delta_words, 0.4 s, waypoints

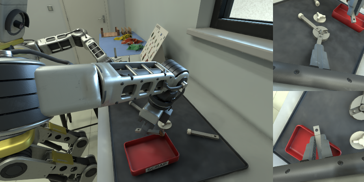R 16 347 314, -30 95 7, 48 9 87, 13. L -29 360 511, 58 55 -60, -72 0 -70, 0. Base. Camera 414, -2 53 85, 100 4 0

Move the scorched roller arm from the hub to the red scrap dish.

R right 1 down 1 near 37 tipaway 4 ccw 33 tipleft 12 close 13 L down 1
